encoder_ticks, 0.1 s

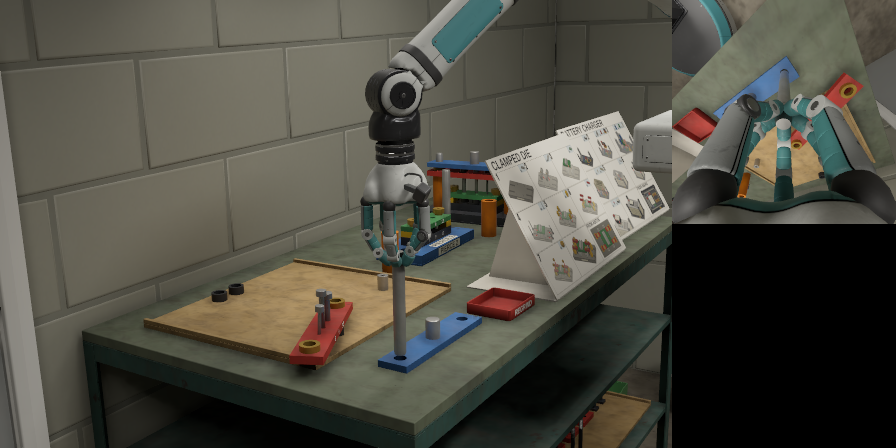R joints -54 49 82 0 49 53, 429 507 182, 0 0 -100, 100 0 0, 13, tips 0 -14 146, 13 -4 145, 8 12 146, -9 13 146, -15 -5 146. Torso joints 863. Base. Camera -250 1588 544, 58 -78 -23, -81 -59 -4
1436,2609,2977,2053,2605,2654,13,0,-14,146,13,-4,145,8,12,146,-9,13,146,-15,-5,146,863,0,0,2048

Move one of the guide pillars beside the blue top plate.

1436,2613,2974,2053,2604,2654,0,0,7,132,-11,3,128,-10,-11,124,7,-13,124,12,6,125,863,0,0,2048
